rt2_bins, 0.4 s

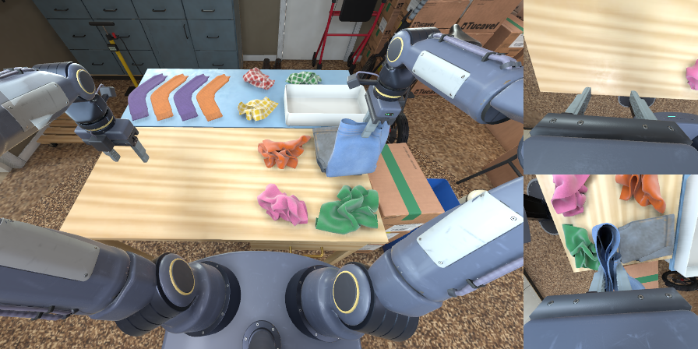R 482 -282 1093, 0 0 -100, 100 -6 -1, 18. L 381 378 1071, 0 -1 -100, -1 -100 1, 72. Base. Camera 42 2 1528, 54 2 -84, 3 -100 0

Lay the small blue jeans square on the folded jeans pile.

0 154 128 108 129 128 120 229 128 128 128 128 128 128 89 128 128 128
